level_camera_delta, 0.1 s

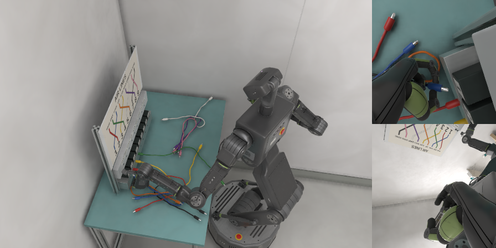R 378 1428 1433, -19 -98 2, -84 15 -51, 17, tips 17 24 107, 17 69 108, 6 44 74, -10 40 66, -21 39 59. L -298 1702 1032, -23 61 76, 11 -76 65, 0, tips 14 -36 105, 27 -55 108, 7 -46 62, -10 -44 56, -22 -42 50. Base. Camera 1746, -1 77 64, 100 2 0

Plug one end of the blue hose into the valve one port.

R500500500500500500501t500500500i500501500m500500500r500500500l500500500 L499503501t505489494i493510492m500500500r500500500l500500500 B500500500
